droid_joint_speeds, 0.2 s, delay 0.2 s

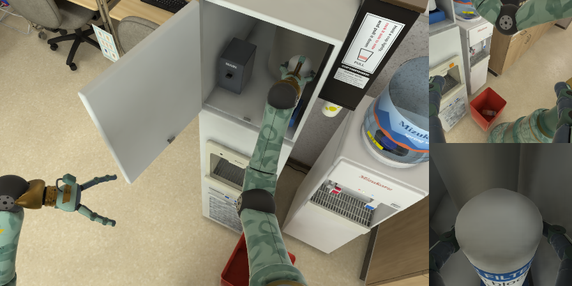R joints 51 10 27 77 -29 -56 99, 545 -460 1400, 66 -66 -35, -71 -71 0, 55, tips 0 -34 96, 0 32 97. L joints 42 37 -21 113 -65 86 -125, 325 59 1421, -19 -90 -40, -98 16 11, 83, tips 0 50 96, 0 -49 97. Torso joints 719. Camera 61 -53 2021, 47 -17 -87, -31 -95 2

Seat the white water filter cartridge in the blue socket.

[0.02, 0.00, -0.01, -0.04, -0.02, 0.02, 0.02, 0.52, 0.000, 0.000, 0.000, 0.000, 0.000, 0.000, 0.00, 0.00, 0.00, 0.00, 0.00, 0.00, 0.00, 0.00, 0.000, 0.000, 0.000, 0.000, 0.000, 0.000, 0.000]
